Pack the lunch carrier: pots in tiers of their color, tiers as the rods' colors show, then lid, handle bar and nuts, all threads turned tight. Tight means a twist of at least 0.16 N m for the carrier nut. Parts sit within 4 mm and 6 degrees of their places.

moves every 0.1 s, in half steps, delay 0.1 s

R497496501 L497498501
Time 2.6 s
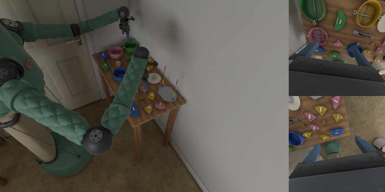C551 R497707441500600500539500408110e450667324 L462721591500600500539500408110e346714606

B500498498
B501491494
B503483489
R501500491 L501494491 B505475484
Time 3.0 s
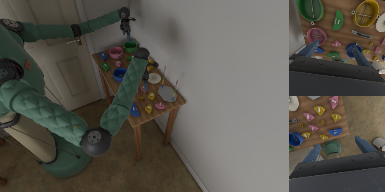C551 R498706437500600499538499407110e450667321 L465721588500600500538500407110e348714604

B505466478
B506459474
B507453470
B507451468
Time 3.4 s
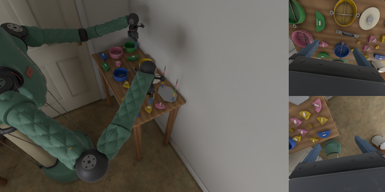C551 R506707407500600500531500405110e449667298 L484721560500600500531500405110e367714588

B507447465
B508445463
B508443462
B508445463
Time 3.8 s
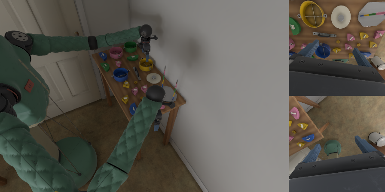C551 R513706364500600500521500402110e446667263 L507721518500600500521500402110e393714560

B507448466
B507452468
B506456471
B505463476
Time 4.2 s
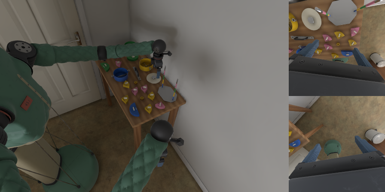C551 R516707322500600500511500401110e438667227 L526720475500600501511501401110e417714528

B505470480
B504479486
B502487491
hold
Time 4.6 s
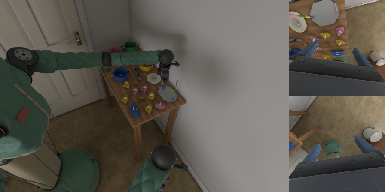C551 R516707300500600500506500400110e432667208 L534720453500600501505501400110e429714509

hold
hold
hold
hold
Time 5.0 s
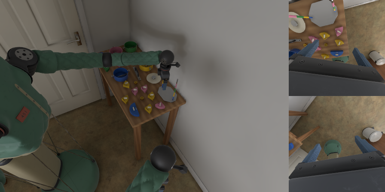C551 R515706300500600500505500400110e431667206 L534721453500600500505500400110e430714507

hold
hold
hold
hold
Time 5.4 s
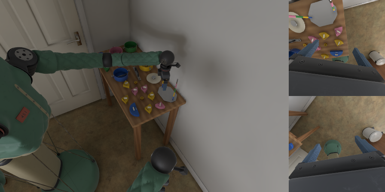C551 R515707299500600500505500400110e431667205 L534720452500600500505501400110e430714507

hold
Le508482502
Le508460518
Le508446526
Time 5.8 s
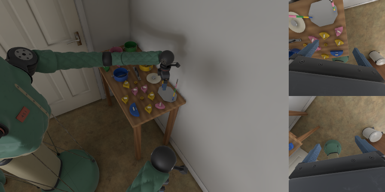C551 R515707300500600500505500400110e431667206 L534721453500600500505500400110e430712508

L497496501e510438527
Le509438524
Le507444520
Le510444515
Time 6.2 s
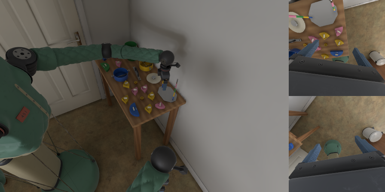C551 R515707300500600500505500400110e431667206 L534721452500600501505501400110e429700516

Le512442511
L497496501e511444509
Le513444505
Le511446504
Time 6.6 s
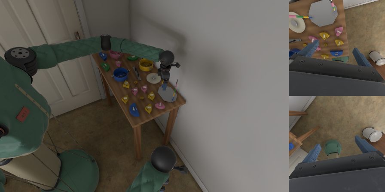C551 R515707300500600500505500400110e431667206 L534721452500600501505501400110e429686522

Le513444501
Le513448498
Le514446496
Le516446493
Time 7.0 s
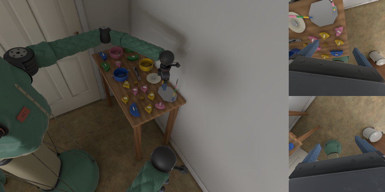C551 R515707300500600500505500400110e431667206 L534721452500600500505501400110e429673525

Le514448492
Le516446488
Le517444487
Re512504511 Le517448482
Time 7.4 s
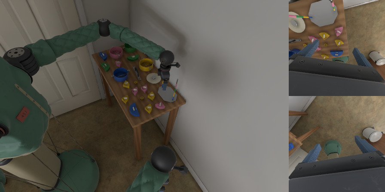C551 R515707300500600500505500400110e431667206 L534721453500600500505501400110e430660526

Le518446481
Le519454479
hold
Le516494484
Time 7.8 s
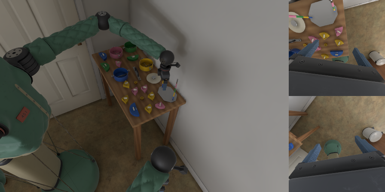C551 R515706300500600500505500400110e431667206 L534720452500600500505500400110e430647525

R497498501
hold
hold
L485496498500502500460
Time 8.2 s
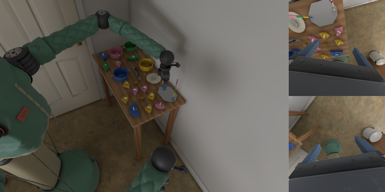C551 R515707300500600500505500400110e431667206 L534721453500600500505500400110e430645525

L467496493500506500460
L442496485498520499460
L418498478498534499460
L398500473500544500460e472504525
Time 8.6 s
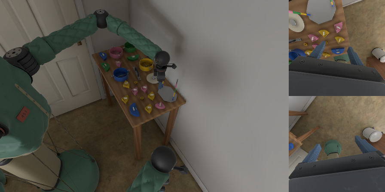C551 R515707300500600500505500400110e431667205 L525720450500600500495500400070e427646528

L390506471500552500460e474502522
L392522470500554500481e477514519
L398540473499552502500e482522515
L407562476501554503500e490528510
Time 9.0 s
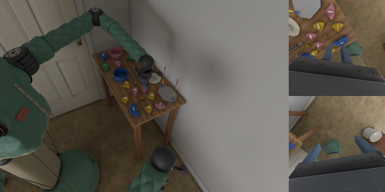C551 R515706300500600500505500400110e431667205 L502724444501600500457500410026e418646536

L421582480502554501500e498536503
L443592483500552500500e505540499
L451606488499554502500e513546494
Re512506511 L467606493499554502500e517548487
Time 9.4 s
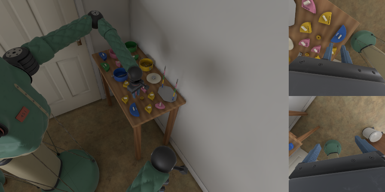C551 R515707300500600500505500400110e431667206 L487743440500600500425500434026e415653539

L475608495500552500500e521550484
L486594496500542500500e522544483
L492576498500530500500e522536483
L497550498498516499500e518524485
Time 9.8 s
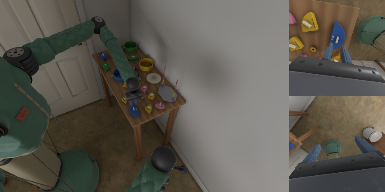C551 R515706300500600500505500400110e431667206 L483765439499600500407500464026e417662537

L496532500500506500500e513520489
L499510502e513510489
Le512502491
hold
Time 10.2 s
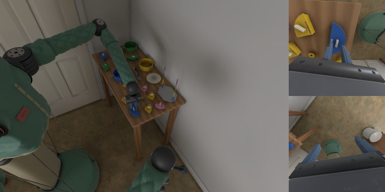C551 R515707300500600500505500400110e431667206 L482772439500600500405500469026e418665535

hold
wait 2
L496496500
L496494500
hold
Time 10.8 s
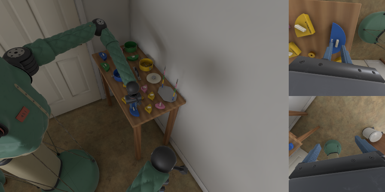C551 R515707300500600500505500400110e431667206 L482771438500600500405500469026e418665535

hold
hold
L498506499
L500514500499500497500
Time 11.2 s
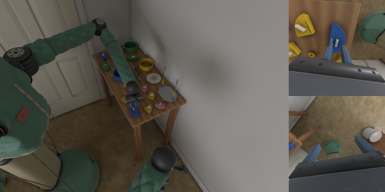C551 R515707300500600500505500400110e431667206 L482771438500600500405500469026e418665535

L500524500
L499530502
L497524501
L497514498
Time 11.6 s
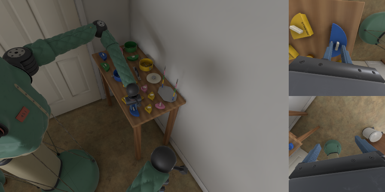C551 R515707300500600500505500400110e431667206 L483777439501600500405501469026e419668535

L498506499
hold
L497496501
L497496501500500500474
hold
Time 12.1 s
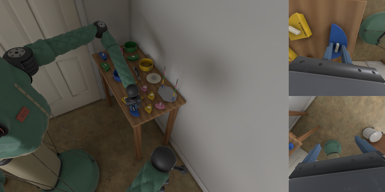C551 R515707300500600500505500400110e431667206 L482779438501600500405501469026e419669534

hold
hold
hold
hold
L497484501
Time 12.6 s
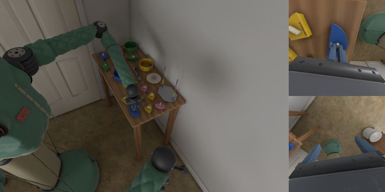C551 R515707300500600500505500400110e431667206 L482779438500600500405500469008e419669534

L496468502
L493446512499494502500
L489434526501486503500e480472518
L482442552502470501500e462474529
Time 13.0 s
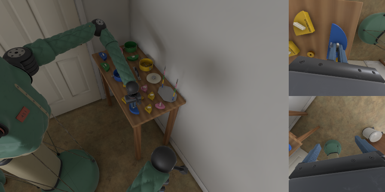C551 R515707300500600500505500400110e431667206 L482771440500600500406500465008e417666536

L473456575500454500500e439484541
L469476593500446500500e428494544
L465490600500442500500e425496542
L465498600500440500500
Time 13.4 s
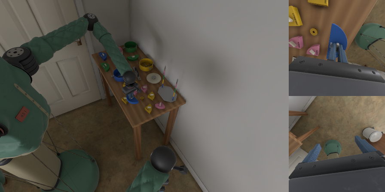C551 R515707300500600500505500400110e431667206 L476763457500600500423500436008e402661546

L467496601500440500500
L466498598500442500500
L466498598502442501500
L468496599502440501500e431494523
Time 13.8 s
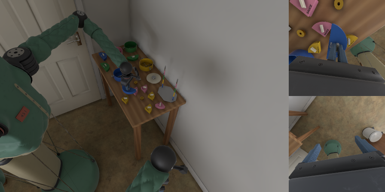C551 R515706300500600500505500400110e431667206 L469763480500600499460499408008e382662556

L467496597500442500500
L465496600500440500500
L464496597502442501500
L466494598503442499500
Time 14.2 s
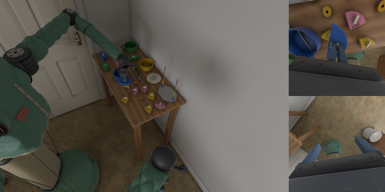C551 R515706300500600500505500400110e431667206 L462763502499600499505499400008e363661561

L469496593501444498500
L472498581500454500500
L476498569502466501500
L483500546502482501500
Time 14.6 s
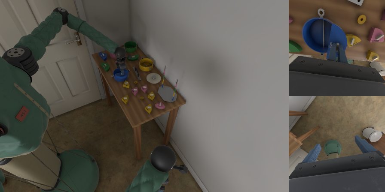C551 R515706300500600500505500400110e431667206 L456763522500600500542500409008e347660563

L490502525
L494500510
hold
hold
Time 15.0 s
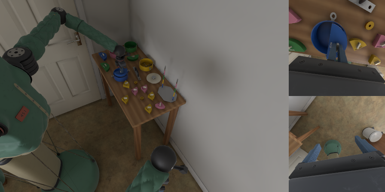C551 R515707300500600500505500400110e431667206 L454764527499600500546500411008e343660564

hold
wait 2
L500494496
hold
hold
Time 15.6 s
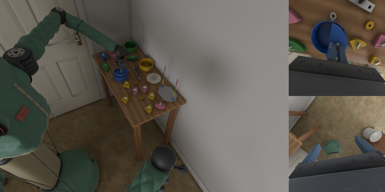C551 R515706300500600500505500400110e431667206 L455764527499600500546500411008e343660564

hold
L495504497501498498500
L493512496
L495524497501500498500
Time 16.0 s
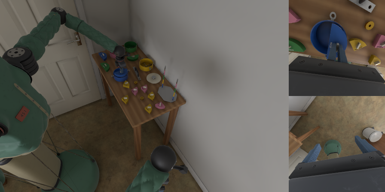C551 R515707300500600500505500400110e431667206 L454765527500600500547500412008e343660564

L498534499
L499538497
L499536497
L499528497
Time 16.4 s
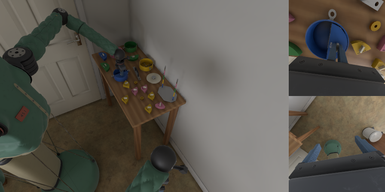C551 R515707300500600500505500400110e431667206 L454774526500600501547500412008e346662563

L497518498
L497506498
hold
hold
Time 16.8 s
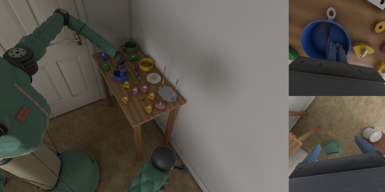C551 R515706300500600500505500400110e431667206 L454778526500600501547500412008e348662563

hold
L498498499500500500519
hold
hold
hold
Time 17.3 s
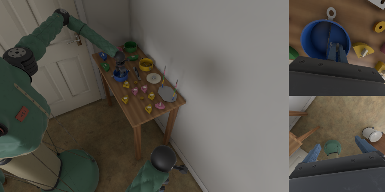C551 R515707300500600500505500400110e431667206 L454778527500600501547500412020e348662563

hold
hold
L499494497
L499484497
L500470496498500499500
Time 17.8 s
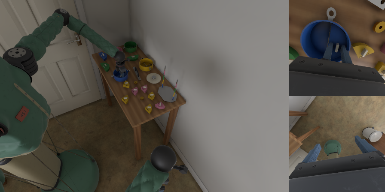C551 R515707300500600500505500400110e431667206 L454777526500600501547500412027e348663563

L506458485498504499500
L517454471500510500500e531492499
L538468446500522500500
L557484425500534500500
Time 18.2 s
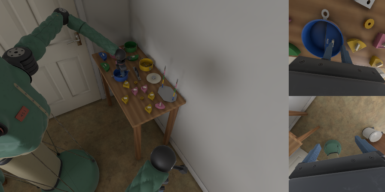C551 R515706300500600500505500400110e431667206 L457769522501600500541499409027e348661563

L565496411502538501500
L570496407500540500500e618508476
L565496411500540500500e613500473
L561494415501540498500
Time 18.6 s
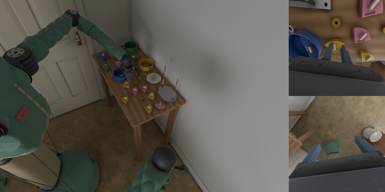C551 R516707300500600500505500400110e432667206 L472769503500600500513500401027e367662560

L550498425501534498500
L540502440500526500500
L526506462500514500500
L514510480498506499500
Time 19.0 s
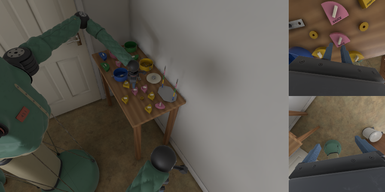C551 R515707300500600500505500400110e431667206 L483770488500600500490500401027e385663554

L503508490
hold
hold
hold
L498496499
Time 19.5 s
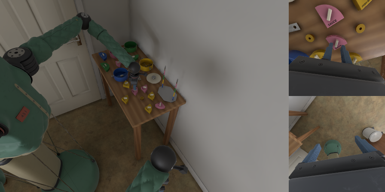C551 R515706300500600500505500400110e431667206 L484771487500600499488499401027e388664553

hold
L498504499502500501500
L499512502
L499520502
L498526499
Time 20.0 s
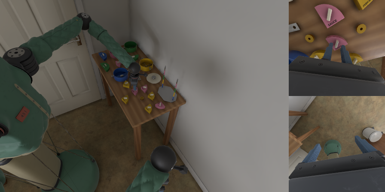C551 R515707300500600500505500400110e431667206 L484773487500600500488500401027e389664553

L498522499500502500500
L498514499
hold
hold
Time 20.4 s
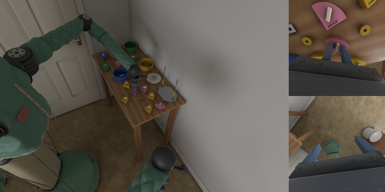C551 R515707300500600500505500400110e431667206 L485778487500600500488500401027e390666552

L498496499501500498474
hold
hold
hold
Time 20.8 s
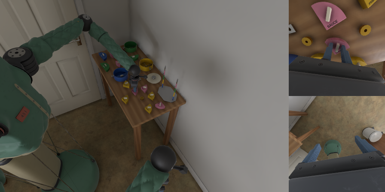C551 R515707300500600500505500400110e431667206 L485778487500600500488500401027e390666552

hold
L498496496
hold
hold
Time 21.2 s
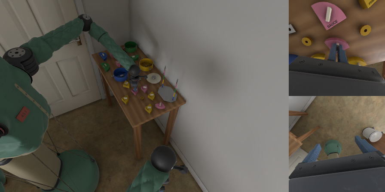C551 R515707300500600500505500400110e431667206 L485778487500600500488500401007e390666552

hold
L498482499e516494493
L497466501
L493444512499498502500
